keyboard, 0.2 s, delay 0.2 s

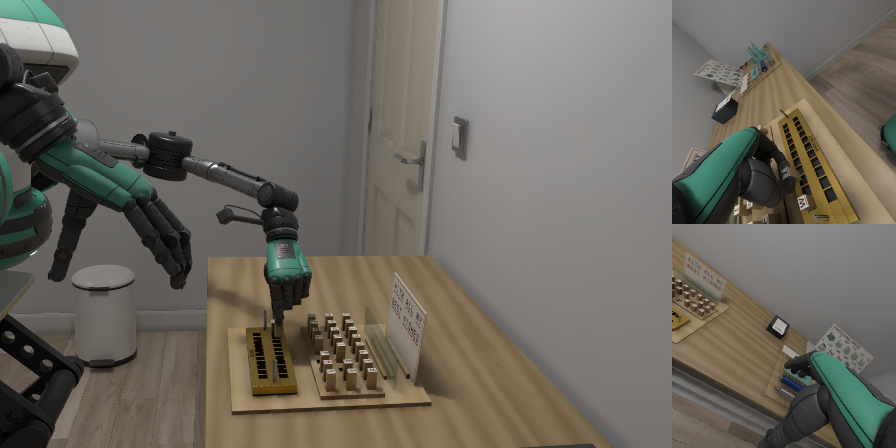R -206 239 682, 0 100 0, 99 0 11, 96, tips 15 -12 123, 21 106 124, 4 106 125, -13 107 122, -28 104 102. L -83 503 1218, 1 100 -2, -24 2 97, 2, tips 15 -34 124, 16 -59 125, 7 -45 63, -10 -43 56, -22 -42 51. Base. Camera 579, 1 26 97, 100 -4 0

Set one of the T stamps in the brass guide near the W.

L> x2
